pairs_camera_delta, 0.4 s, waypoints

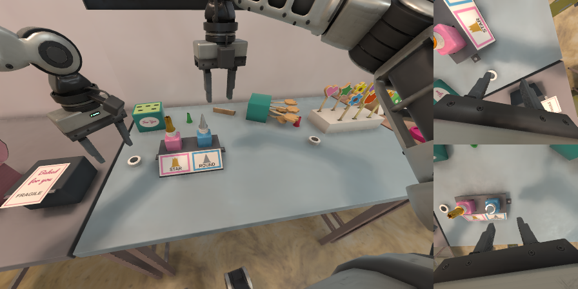R 7 -132 390, 0 74 67, 94 -22 25, 47. L -259 11 365, 0 74 67, -55 56 -62, 62. Base. Head -16 42. Camera 378, 0 -74 -67

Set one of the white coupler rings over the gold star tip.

R: position x=+97 y=+3 z=+17 rotation rx=-0.3 ry=+0.1 rz=-0.2 | L: position x=-18 y=+14 z=+94 rotation rx=+0.1 ry=-14.5 rz=-12.6 | base forward=+0 left=+0 turn_left=+0.0
